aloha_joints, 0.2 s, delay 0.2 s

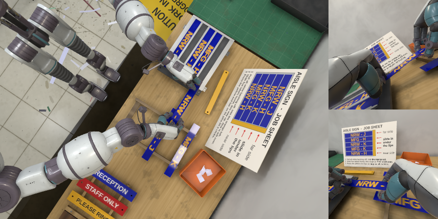R joints 64 39 -82 100 31 -38 92, 690 36 69, 2 60 -80, 100 0 2, 16, tips 21 33 154, 23 83 155, 9 54 93. L joints 10 24 -17 112 -16 -39 41, 681 203 63, 61 -1 -79, -79 -1 -61, 0, tips 29 -54 100, 26 -60 154, 8 -54 93. Torso joints 564. Base. Camera 670 -19 1041, -4 6 -100, 83 55 0
[0.166, 0.419, -0.305, 1.954, -0.272, -0.675, 0.711, 0.00, 0.029, -0.054, 0.100, 0.026, -0.060, 0.154, 0.008, -0.054, 0.093, 1.123, 0.673, -1.433, 1.752, 0.534, -0.655, 1.607, 0.13, 0.021, 0.033, 0.154, 0.023, 0.083, 0.155, 0.009, 0.054, 0.093, 0.564, 0.000, 0.000, 0.000]

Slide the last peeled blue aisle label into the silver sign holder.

[0.160, 0.437, -0.292, 1.927, -0.256, -0.643, 0.716, 0.00, 0.029, -0.053, 0.100, 0.027, -0.058, 0.153, 0.008, -0.054, 0.093, 1.147, 0.673, -1.449, 1.744, 0.579, -0.649, 1.581, 0.13, 0.021, 0.033, 0.154, 0.023, 0.083, 0.155, 0.009, 0.055, 0.093, 0.564, 0.000, 0.000, 0.000]
